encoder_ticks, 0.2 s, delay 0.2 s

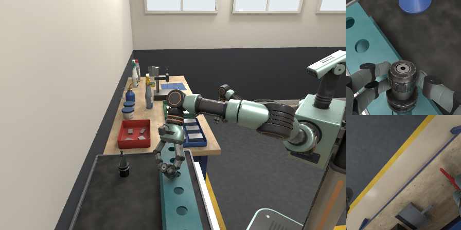R joints 57 0 58 0 -115 -90, 657 -236 841, 0 0 -100, 0 100 0, 126, tips 0 -75 146, 12 74 147, -12 74 147. L joints -9 126 76 -88 95 -7, 391 712 1117, -21 54 -81, 98 13 -16, 26, tips 0 22 145, 12 -23 146, -12 -20 146. Torso joints 567. Camera 14 1132 1594, 57 -69 -44, -77 -64 0
2702,2048,2707,2048,736,1024,126,0,-75,146,12,74,147,-12,74,147,1944,3481,2914,1044,3125,1964,26,0,22,145,12,-23,146,-12,-20,146,567

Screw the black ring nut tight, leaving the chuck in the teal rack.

2701,2048,2708,2048,736,1024,126,0,-75,146,12,74,147,-12,74,147,1982,3476,3097,869,3169,2140,11,0,-8,130,12,0,137,-12,2,137,567
